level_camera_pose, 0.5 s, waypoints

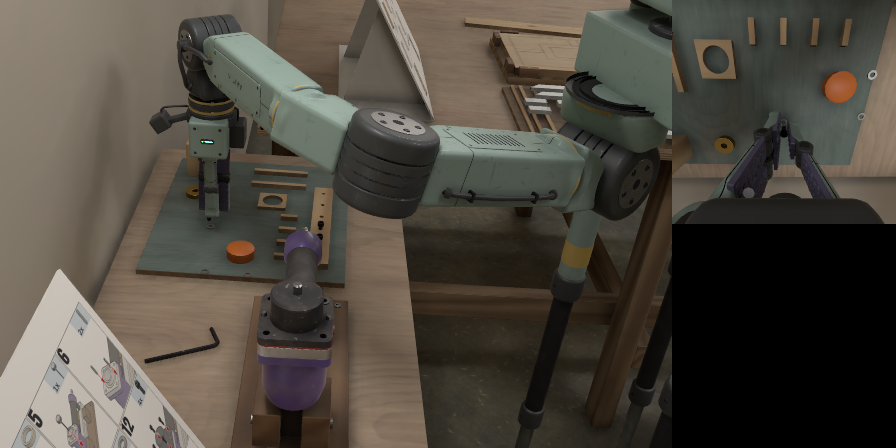R -143 614 1043, 0 100 0, -2 0 -100, 9. Camera 666, 3 52 85, 100 -6 0
R464653511500600500498500400009

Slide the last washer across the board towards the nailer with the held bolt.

R465656511500600500498500400000
